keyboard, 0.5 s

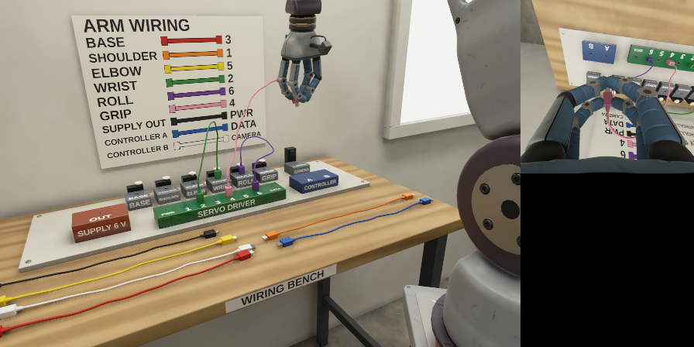R 93 110 873, -1 98 19, -83 10 -55, 0, tips 18 -4 145, 18 5 145, -18 13 146, -18 -12 146. Camera 376, -1 34 94, 100 4 0

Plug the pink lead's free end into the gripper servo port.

> a29 f46 w92 i5 e6 j8
